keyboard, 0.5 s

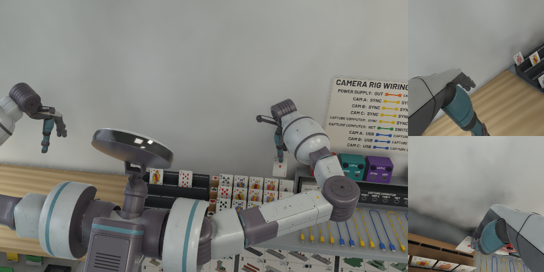R 365 905 1684, 3 98 -20, 36 18 92, 0, tips 21 48 154, 25 65 155, 9 54 87. L -563 812 1586, 0 100 0, -20 0 -98, 119, tips 21 14 152, 30 -130 154, 6 -130 154. Camera 1117, 2 44 90, 100 -4 0

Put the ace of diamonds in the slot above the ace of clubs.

R> d27 f20 s5
